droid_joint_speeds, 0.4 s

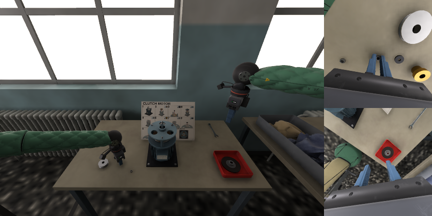R joints 115 65 -107 122 -78 90 5, 634 -328 372, 0 0 -100, 77 -64 0, 46. L joints 80 55 -107 115 73 -70 10, 651 268 13, 0 0 -100, 80 60 0, 12. Torso joints 686. Base. Head 0 30. Camera 152 -1 709, 86 0 -51, 0 -100 0

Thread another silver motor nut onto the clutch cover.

[0.01, 0.00, 0.00, 0.00, 0.01, 0.01, 0.00, 0.58, 0.22, 0.08, 0.09, 0.16, 0.20, -0.21, 0.43, 1.00, -0.005, 0.000, 0.000, 0.000, 0.00, 0.00]
